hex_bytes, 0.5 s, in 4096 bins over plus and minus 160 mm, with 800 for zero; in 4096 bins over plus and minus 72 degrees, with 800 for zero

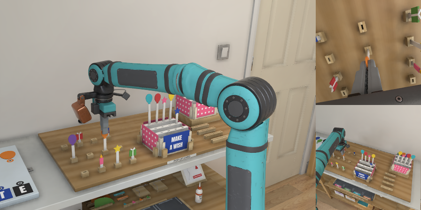R -183 538 1150, 0 100 0, 54 0 -84, 2. Base. Camera 654, 1 35 94, 100 -4 0

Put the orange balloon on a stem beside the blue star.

82B80964E800800800FFF800800800
